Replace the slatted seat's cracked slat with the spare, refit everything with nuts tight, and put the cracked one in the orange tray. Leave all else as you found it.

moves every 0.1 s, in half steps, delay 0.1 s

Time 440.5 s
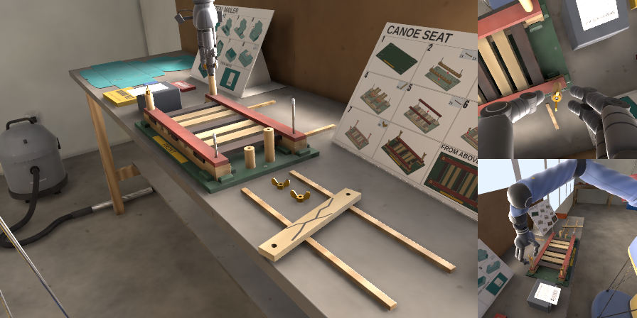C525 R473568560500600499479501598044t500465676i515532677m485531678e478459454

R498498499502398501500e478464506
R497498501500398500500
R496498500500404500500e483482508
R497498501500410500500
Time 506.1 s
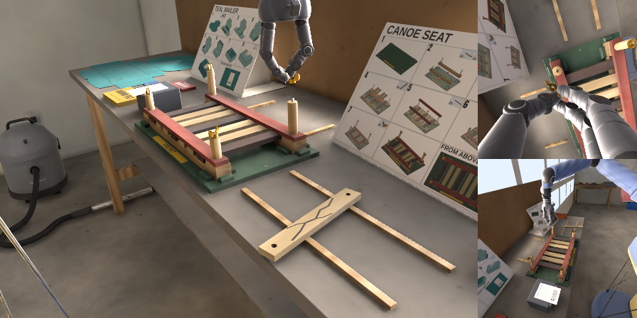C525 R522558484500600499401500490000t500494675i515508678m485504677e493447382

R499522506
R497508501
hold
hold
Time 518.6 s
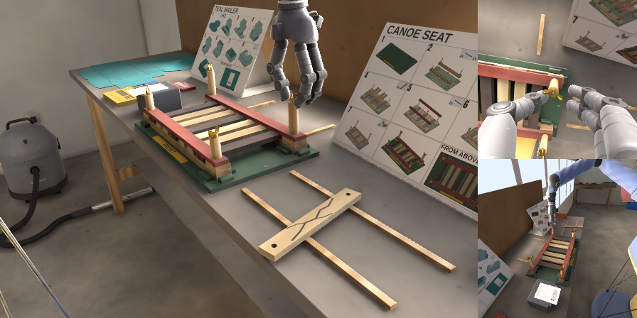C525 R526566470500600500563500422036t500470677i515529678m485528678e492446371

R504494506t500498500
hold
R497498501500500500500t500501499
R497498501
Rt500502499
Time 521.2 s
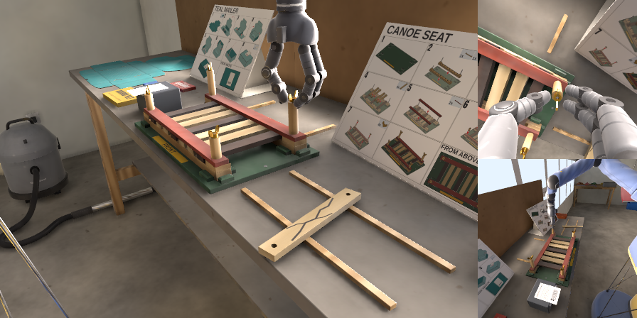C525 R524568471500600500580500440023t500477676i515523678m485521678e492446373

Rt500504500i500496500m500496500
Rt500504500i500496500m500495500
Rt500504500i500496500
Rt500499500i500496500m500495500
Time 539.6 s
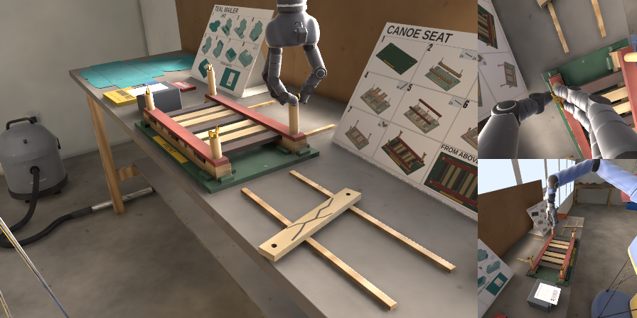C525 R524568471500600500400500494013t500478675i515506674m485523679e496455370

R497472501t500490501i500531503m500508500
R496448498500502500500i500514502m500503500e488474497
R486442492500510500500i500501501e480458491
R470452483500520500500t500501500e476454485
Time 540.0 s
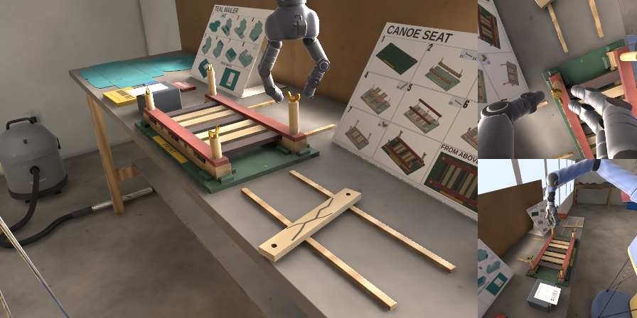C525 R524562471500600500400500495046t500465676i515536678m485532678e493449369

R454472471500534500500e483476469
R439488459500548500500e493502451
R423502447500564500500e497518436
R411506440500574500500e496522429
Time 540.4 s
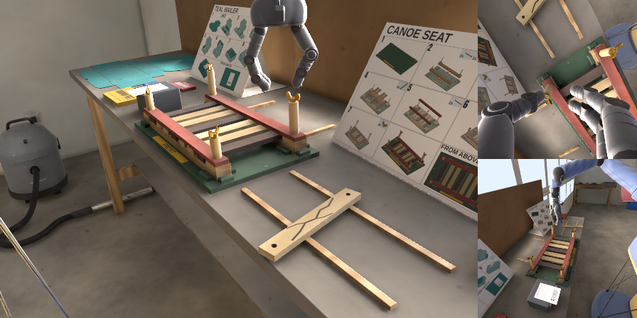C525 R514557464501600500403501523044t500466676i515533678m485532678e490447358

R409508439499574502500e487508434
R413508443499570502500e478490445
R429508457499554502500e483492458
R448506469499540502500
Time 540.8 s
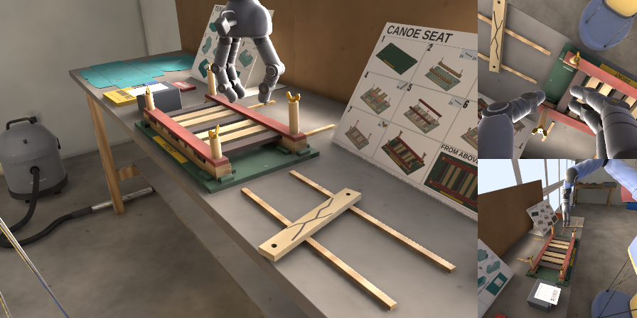C525 R498559453501600500423500564044t500466676i515532678m485533678e488446348

R472502484499522502500
R490500493
hold
hold
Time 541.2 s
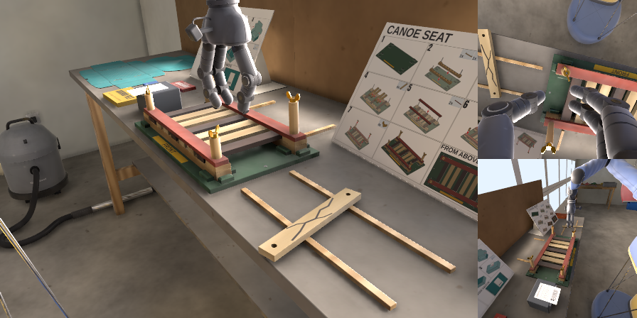C525 R491561448501600500437500577044t500466676i515532678m485533678e486446344

hold
B501496498
B503488494
B506478490
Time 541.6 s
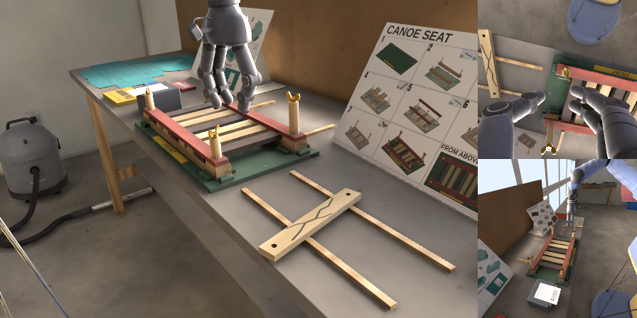C525 R492560447500600500437500578044t500466676i515532678m485533678e487446341

B509470487
B510463483
B512456480
B513452478
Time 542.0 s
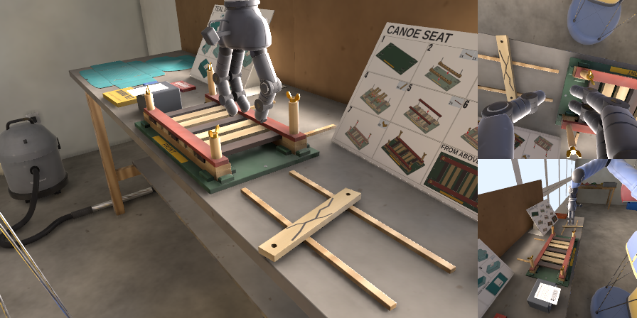C525 R503561430500600500440500580044t500466676i515532678m485533678e494447322

B513450477
B513450477
B513452478
B512455480
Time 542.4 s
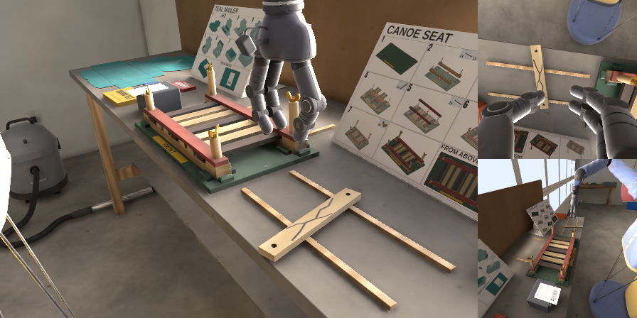C525 R517561402500600500446500584044t500466676i515532678m485533678e502446296

B510461482
B508468485
B506477489
B504486494
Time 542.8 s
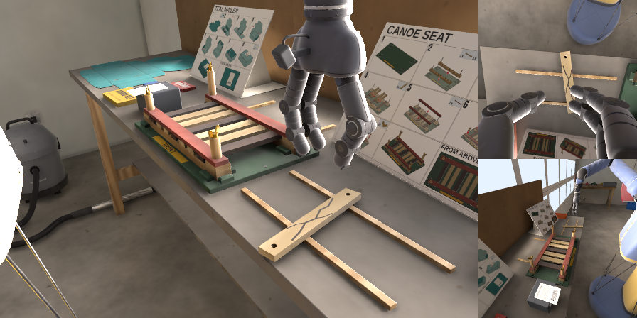C525 R527561382500600500450500586044t500466676i515532678m485533678e506446279

hold
hold
hold
hold
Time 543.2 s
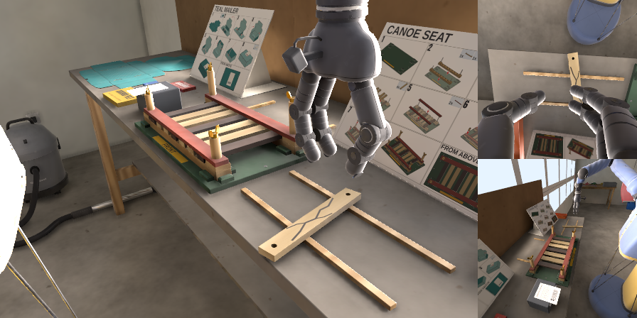C525 R528560379500600500450500587044t500466676i515532678m485533678e506446277

hold
R488514505500496500500
R474532514500490500500
R462552522500484500500
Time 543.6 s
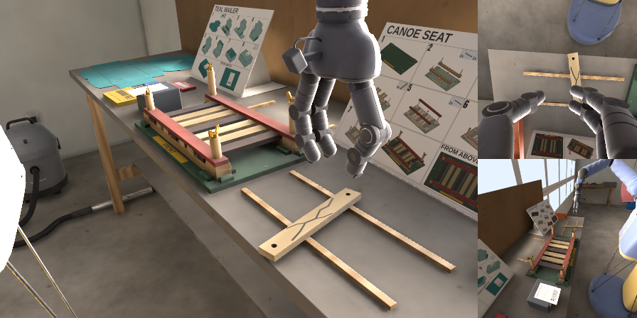C525 R527563380500600500448500586044t500466676i515532678m485533678e508448278

R455562524500482500500e526526521
R453566524500480500500e527526525
R455560522502482500500e525528525
R463548518502486500500
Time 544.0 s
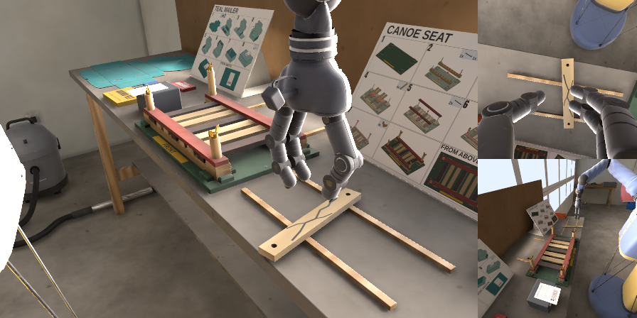C525 R518576384500600500437500578044t500466676i515532678m485533678e513452285

R472534514502490500500
R484518508500494500500
hold
hold
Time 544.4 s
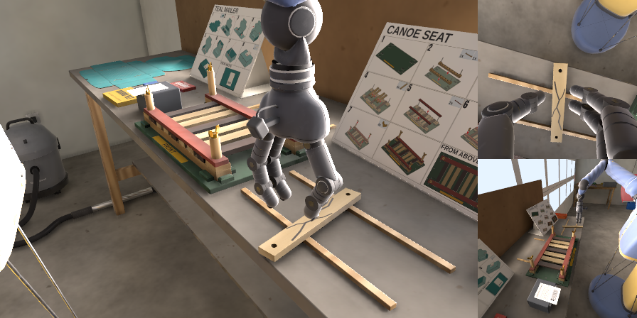C525 R514583387500600500433500574044t500466676i515532678m485533678e515455288

hold
hold
hold
hold
R487514493
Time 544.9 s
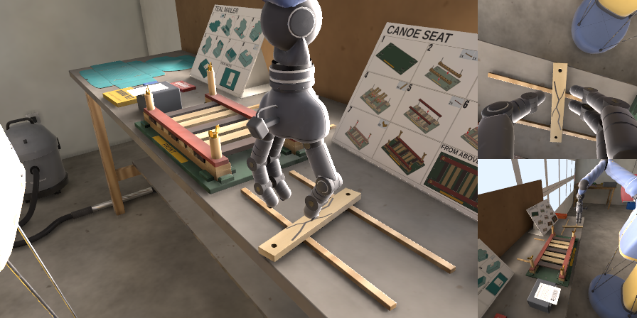C525 R514582387500600500433500574044t500466676i515532678m485533678e515455288

R479528487500498500500
R473540483
R473540485e507526489
R480538489e508524494
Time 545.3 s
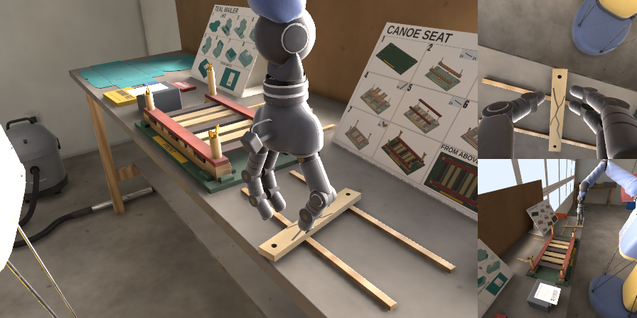C525 R510589384500600500432500573044t500466676i515532678m485533678e517459286

R487534495e509524496
R492530498e510526500
R496524501e509524498
R498514501e505514497
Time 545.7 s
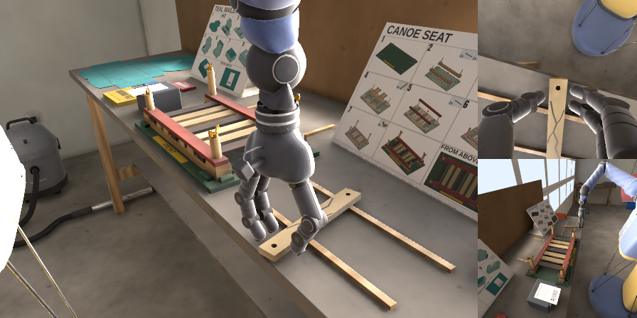C525 R508596383500600500432500573044t500466676i515532678m485533678e518462287

hold
hold
hold
hold
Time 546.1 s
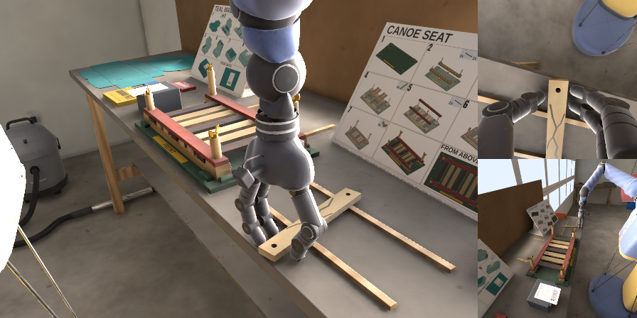C525 R508598383500600500432500573044t500466676i515532678m485533678e519464287

Rt500505500i500495500m500495500
hold
Rt500505500i500495500m500495500
Rt500505500i500495500m500495500
Rt500505500i500495500m500495500
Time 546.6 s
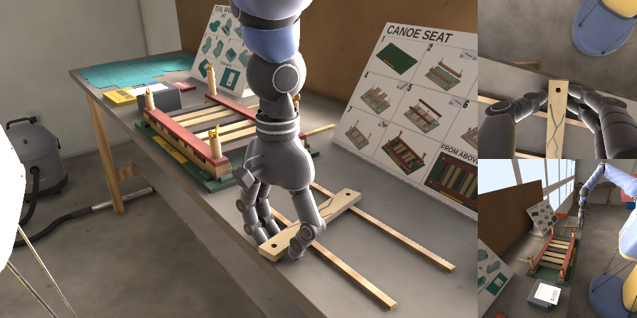C525 R508598383500600500432500573033t500472676i515527678m485528678e519464287

Rt500499500i500499500m500499500
Rt500508497i500494498m500494498
Rt500517494i500487496m500487496
Rt500524491i500482494m500482494
R498494501
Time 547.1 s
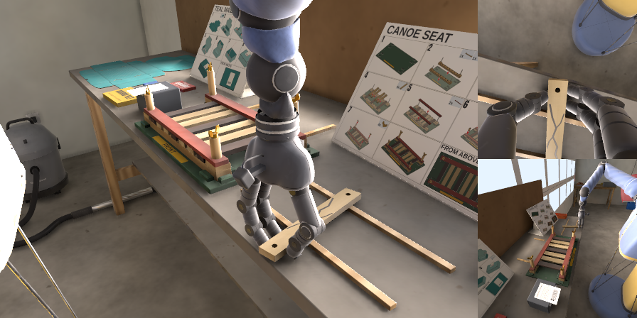C525 R508598383500600500432500573029t500474676i515525678m485525678e519464287

R498482501i500482494m500482494
R498468501t500522491
R498454501
R500444500500500502500
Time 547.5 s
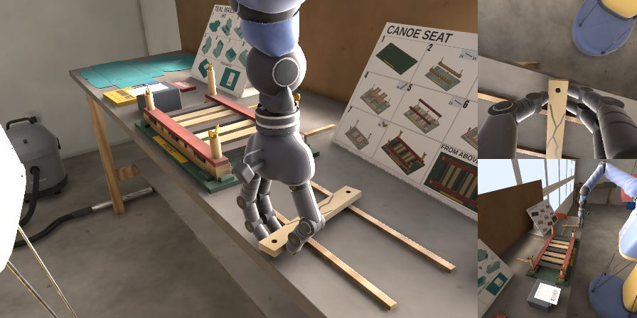C525 R508594383500600500432500573028t500475676i515525678m485525678e517461286

R505442495e476468480
R513444491498502501500e477470478
R528460480498506500500e479488468
R543478465498508500500e482506456
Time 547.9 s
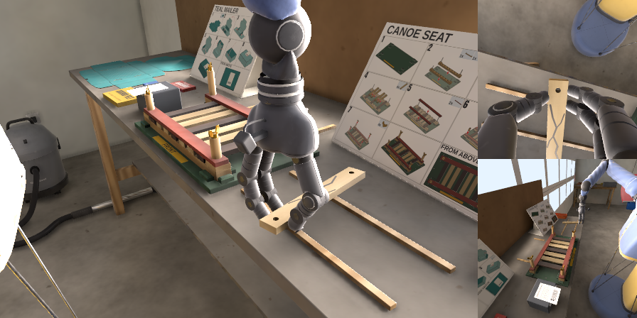C525 R510583381499600499433500574028t500475676i515525678m485525678e513455281

R559490451498510501500e482516446
R568496442498512501500e481520444
R572498439498512500500e479520443
R572498439498512500500e479518450
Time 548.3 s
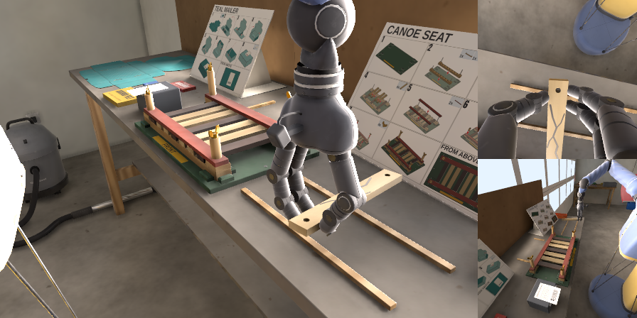C525 R521581372497600499438499578028t500475676i515525678m485525678e510457273

R574496440498512500500e482518456
R574496440498514500500e485518461
R574498442498514500500e487516468
R577498447499512498500e493514480
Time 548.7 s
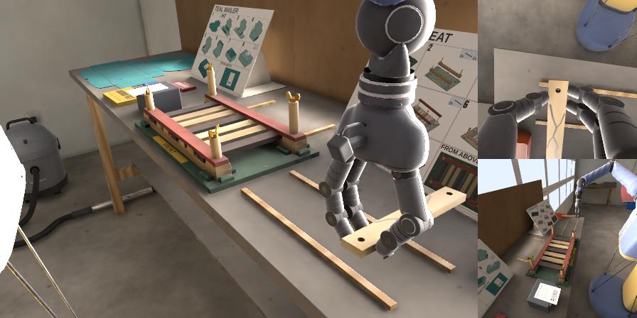C525 R537581359496600499445499584028t500475676i515525678m485525678e506461264

R584498461499510498500e502510499
R589496481499508498500e514506518
R592498504e527502542
R591498522499502498500e535498558
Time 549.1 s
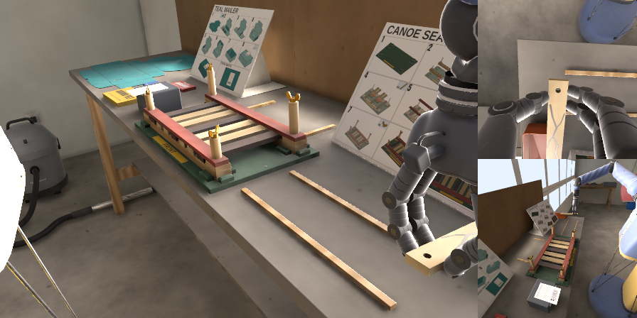C525 R555581350495600499452499588028t500475676i515525678m485525678e506462263

R591496533e539498567
R590496536e540502572
R586496537e536504571
R578498535e533506568
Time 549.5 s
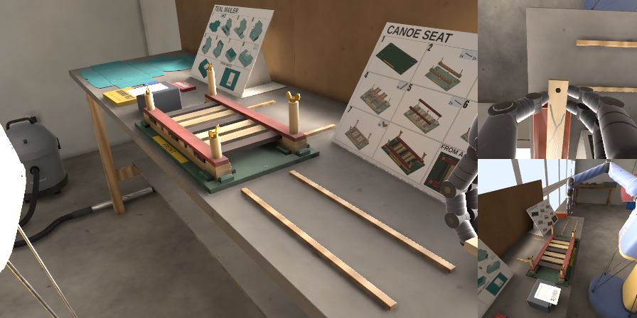C525 R577581356495600498453499588028t500475676i515525678m485525678e515461280

R561496529
R542496521
R520496511
R505496505
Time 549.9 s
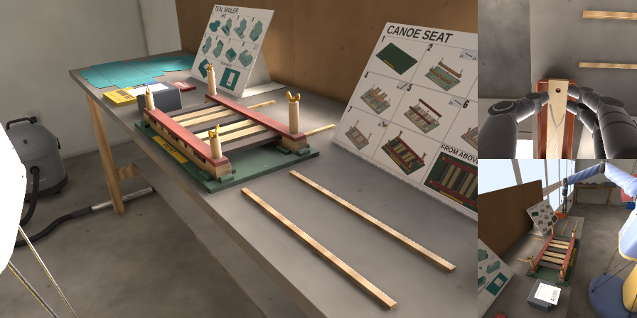C525 R589581361495600498453499588028t500475676i515525678m485525678e519462289

hold
hold
R498496501
hold
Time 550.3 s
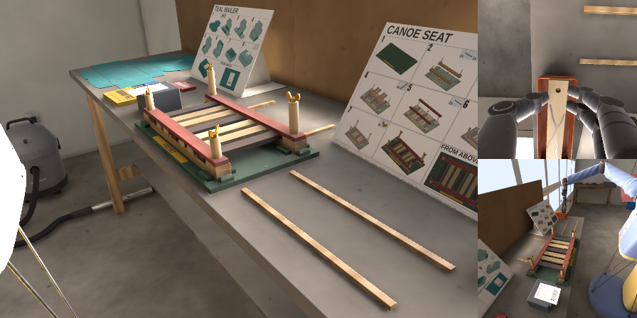C525 R589581361496600498453500588028t500475676i515525678m485525678e519462289

hold
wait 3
R515506508498498501500
R529518515497496505500
R529526517494498509500
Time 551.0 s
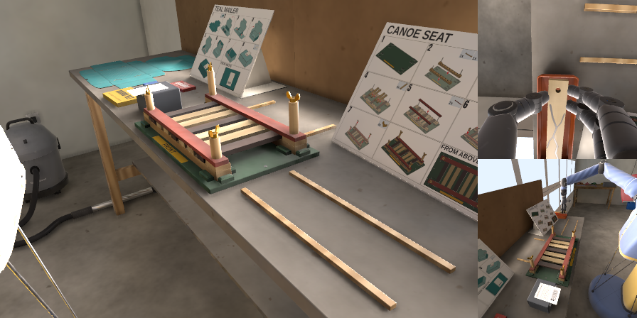C525 R592583363494600497452500588028t500475676i515525678m485525678e521463294

R520524511494498509500
R509520506496498507500
R502518500497500505500
R496518499497500503500
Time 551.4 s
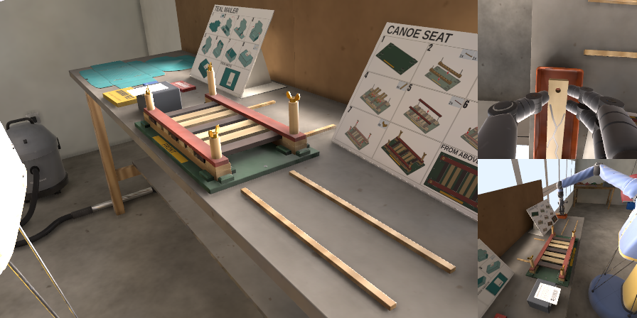C525 R596588364488599494451499587028t500475676i515525678m485525678e525466302

R498518501498500501500
hold
R498502501
R496496501500500500500
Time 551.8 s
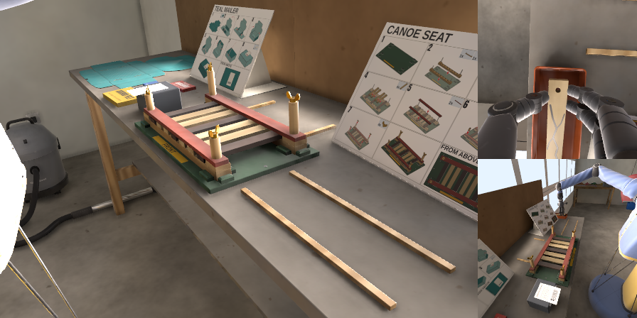C525 R596592364487599493451500587028t500475676i515525678m485525678e526468305

hold
R498496501
hold
Rt500516494i500486495m500486495
Rt500506499i500495499m500495499
Rt500499500i500501500m500501500
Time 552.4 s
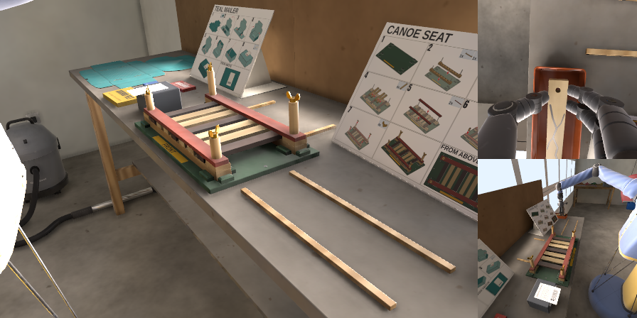C525 R595592364487599493451500587028t500474676i515525678m485525678e526468305

Rt500498500i500502500m500502500
Rt500497500i500503500m500503500
Ri500503500m500503500
hold
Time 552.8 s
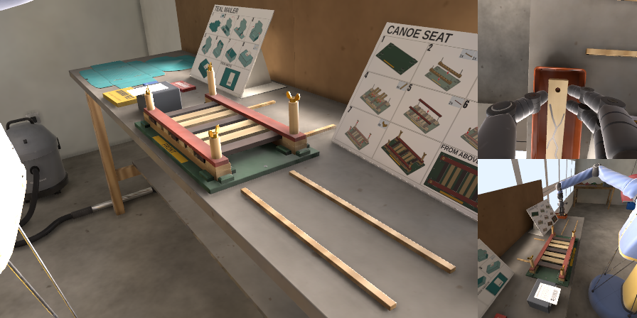C525 R595592364487599493451500587033t500471677i515527678m485528678e526468305

hold
R498496500t500499499e503498513
R498484500m500502500e502494511
R498470501
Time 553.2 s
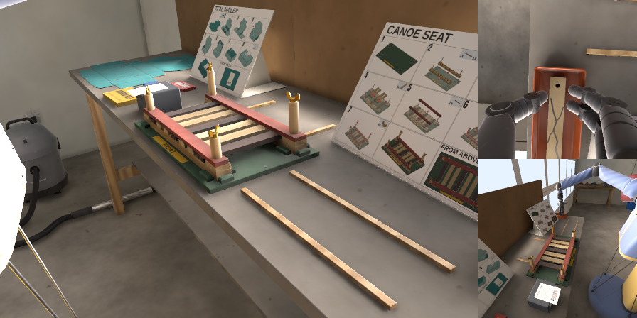C525 R595591364487599493451500587036t500471676i515530678m485529678e526468305

R498462501503500497500t500499500
R496462501504500493500t500499501
R496466499504500491500
R496468501504500491500
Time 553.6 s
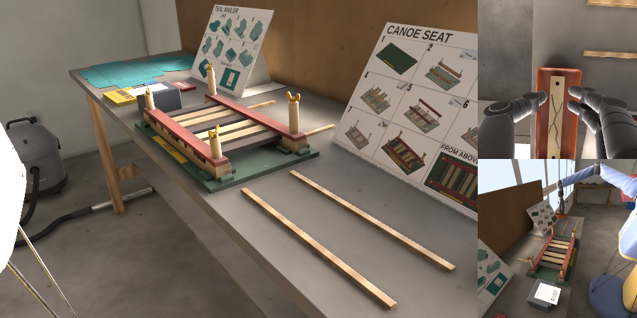C525 R595584364491599495451500587038t500469676i515530678m485530678e523463300

R497478503
R498490501
hold
hold
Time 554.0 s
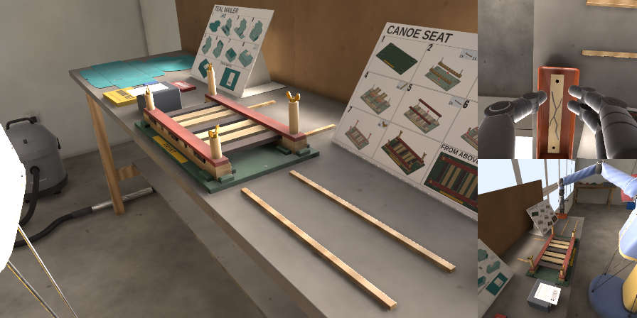C525 R595582364493600496451500587038t500469677i515530678m485530678e522462298

Rt500499500
hold
R496496499
hold
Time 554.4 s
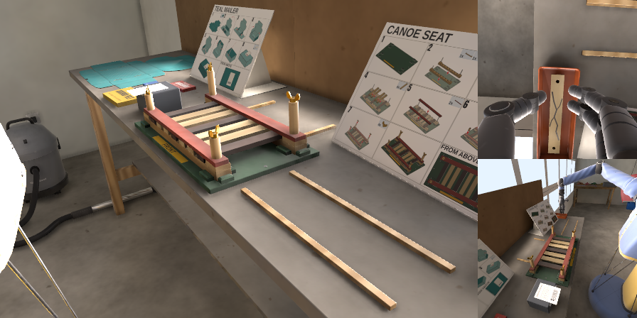C525 R595581364493600496451500587039t500468677i515530678m485530678e522462298

hold
hold
R496470501500500498500t500492500i500509500m500508500
R491444502503500497500t500484500i500517500m500516500
R477424509503500495500t500477500i500524500m500523500e480466481
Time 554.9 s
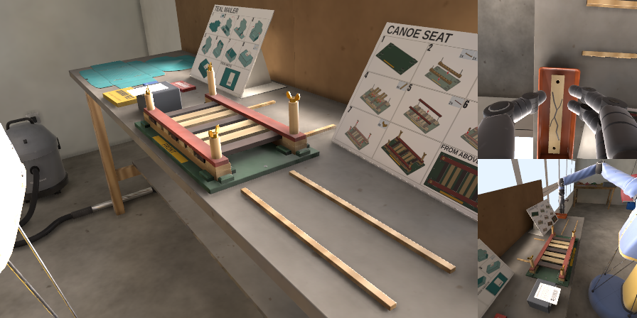C525 R595578363494600497451500587048t500464677i515534679m485534678e521460296

R461424515501500494500m500518500e476462480
R443428523501500494500t500490500e475466475
R427438528503500497500e475472469
R418446531503500497500
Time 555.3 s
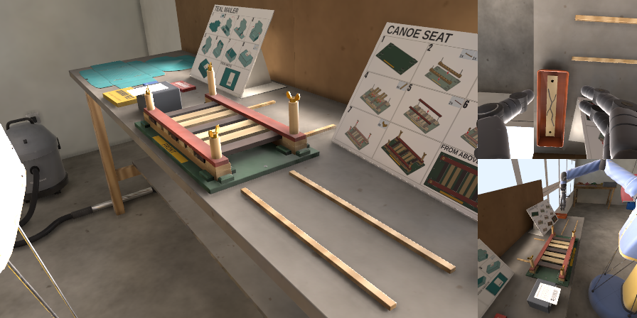C525 R586564367498600498451500587088t500444677i515554679m485554678e514452289

R416446533
R416448533502500499500
R416448533
R418450531e479470493
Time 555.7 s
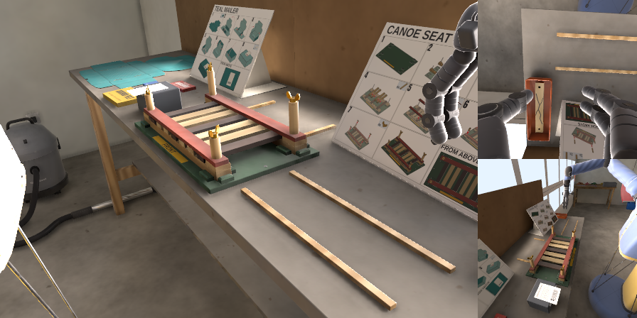C525 R569553373501600500451500587089t500444677i515555678m485555678e509447283

R423452530e471446509
R434458527e475450510
R452468521e485472504
R475484510
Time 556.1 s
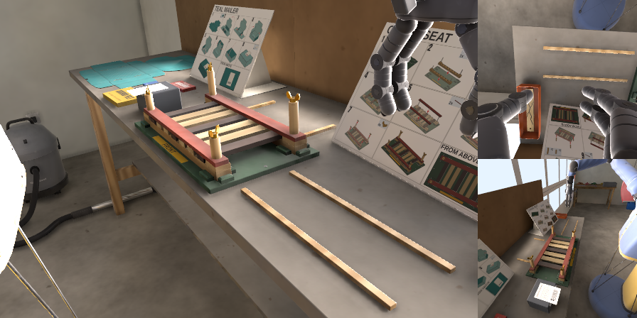C525 R556545378501600500451500587089t500444677i515555678m485555678e504438284

hold
hold
hold
hold
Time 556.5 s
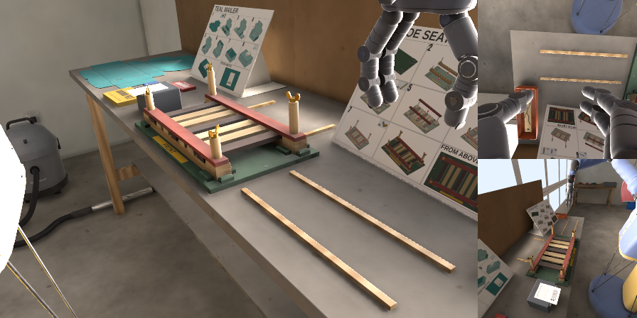C525 R553544379500600500451500587089t500444677i515555678m485555678e504437284

hold
R495496503
hold
R497496503
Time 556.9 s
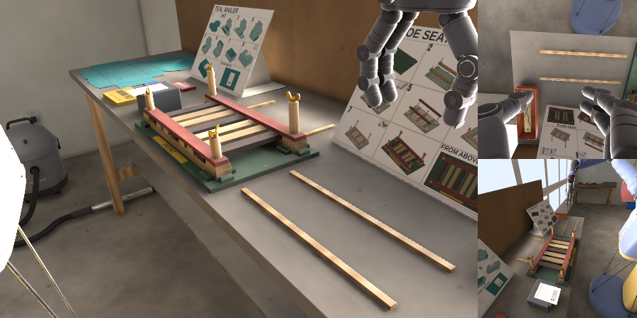C525 R553543380500600500451500587089t500444677i515555678m485555678e504437284

hold
hold
hold
hold
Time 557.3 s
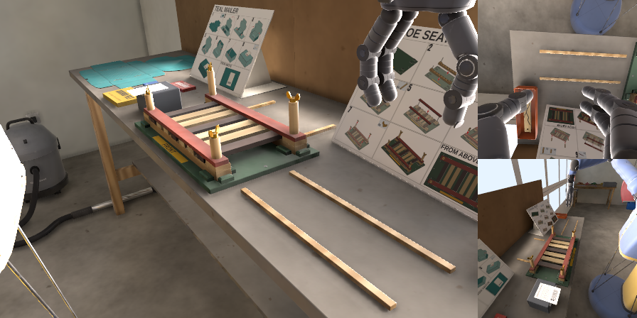C525 R553543380500600500451500587089t500444677i515555678m485555678e504437284

hold
hold
hold
hold
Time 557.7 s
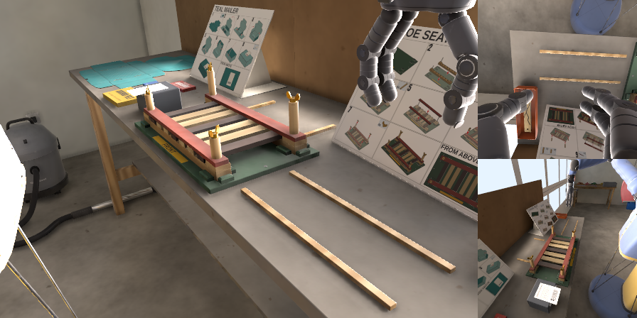C525 R553543380500600500451500587089t500444677i515555678m485555678e504437284

done
